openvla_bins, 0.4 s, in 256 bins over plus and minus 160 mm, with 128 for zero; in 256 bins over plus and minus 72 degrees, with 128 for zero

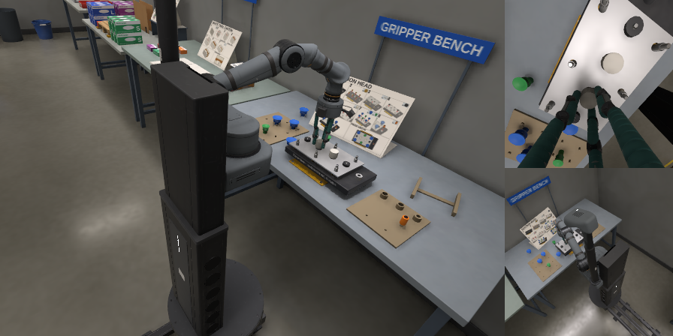R 292 -111 1283, -8 80 59, 35 58 -74, 34. Base. Camera 748, 8 -80 -59

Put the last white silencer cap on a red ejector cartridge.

128 128 128 129 117 120 98 128 128 128
